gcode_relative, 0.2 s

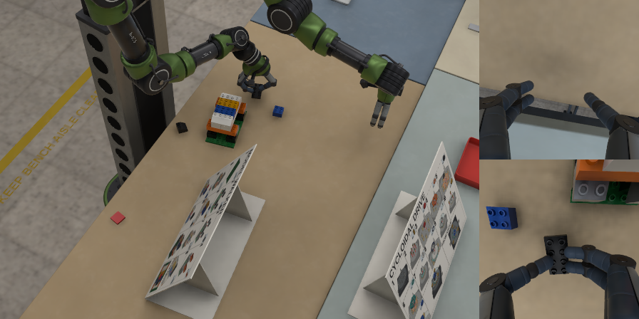R 224 228 35, 4 3 -100, -89 -46 -5, 15, tips 0 -16 129, 12 15 131, -12 15 131. L 627 321 113, 0 0 -100, -26 96 0, 76, tips 0 47 145, 12 -46 147, -12 -46 146. Base. Camera 941 -926 1536, -32 48 -82, 81 58 2

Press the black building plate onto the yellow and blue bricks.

T1 G91 G1 X-3.0 Y-19.8 Z35.4 A-0.2 B2.9 C-6.2 S0.0
T2 G91 G1 X0.0 Y0.0 Z0.0 A0.0 B0.0 C0.0 S76.3
